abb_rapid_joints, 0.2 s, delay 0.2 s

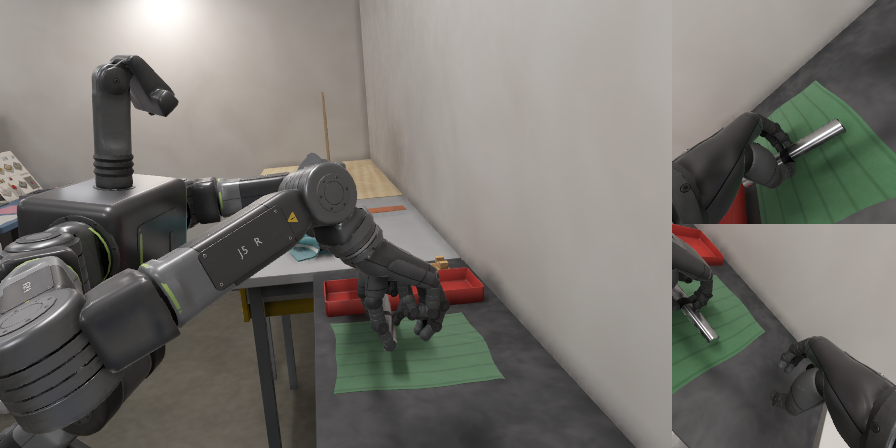R joints 99 57 -72 104 81 -73 21, 548 -236 962, 0 0 -100, 90 44 0, 34, tips 15 22 124, 24 72 125, 7 72 125, -10 40 67, -21 40 60. L joints 101 17 -88 105 55 -95 94, 509 -6 883, -1 0 -100, -99 -14 0, 19, tips 15 -29 124, 24 -63 126, 6 -63 126, -10 -42 56, -22 -42 51. Torso joints 188. Base. Camera 571 -887 1269, -15 96 -24, 99 13 -9
T_ROB_R: MoveAbsJ [99.2,57.4,-72.4,103.6,81.5,-72.8,20.8], vmax, fine, tool0;
T_ROB_R: g_MoveTo 34.4;
T_ROB_R: Set_thumb [15.0,22.2,124.4];
T_ROB_R: Set_index [23.7,71.6,125.5];
T_ROB_R: Set_middle [6.5,71.6,125.2];
T_ROB_R: Set_ring [-10.1,40.4,66.5];
T_ROB_R: Set_little [-21.4,39.5,59.8];
T_ROB_L: MoveAbsJ [100.7,16.7,-88.5,105.0,55.5,-95.0,94.0], vmax, fine, tool0;
T_ROB_L: g_MoveTo 19.1;
T_ROB_L: Set_thumb [14.8,-29.0,124.3];
T_ROB_L: Set_index [24.1,-62.7,125.7];
T_ROB_L: Set_middle [5.9,-63.3,125.7];
T_ROB_L: Set_ring [-10.4,-42.2,55.9];
T_ROB_L: Set_little [-22.0,-41.8,50.6];
Set_torso [188.3];
Set_base [0.0,0.0,0.0];

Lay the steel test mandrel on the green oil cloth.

T_ROB_R: MoveAbsJ [99.2,57.4,-72.4,103.6,81.5,-72.6,20.8], vmax, fine, tool0;
T_ROB_R: g_MoveTo 34.0;
T_ROB_R: Set_thumb [15.2,22.5,124.4];
T_ROB_R: Set_index [23.7,71.3,125.5];
T_ROB_R: Set_middle [6.6,71.3,125.3];
T_ROB_R: Set_ring [-10.1,40.4,66.8];
T_ROB_R: Set_little [-20.9,39.1,59.3];
T_ROB_L: MoveAbsJ [98.2,16.1,-90.4,104.9,52.5,-93.9,96.2], vmax, fine, tool0;
T_ROB_L: g_MoveTo 4.3;
T_ROB_L: Set_thumb [17.3,-56.2,114.1];
T_ROB_L: Set_index [21.6,-48.5,119.7];
T_ROB_L: Set_middle [5.5,-49.8,118.7];
T_ROB_L: Set_ring [-10.6,-42.4,55.7];
T_ROB_L: Set_little [-21.6,-41.8,50.6];
Set_torso [189.2];
Set_base [0.0,0.1,0.0];
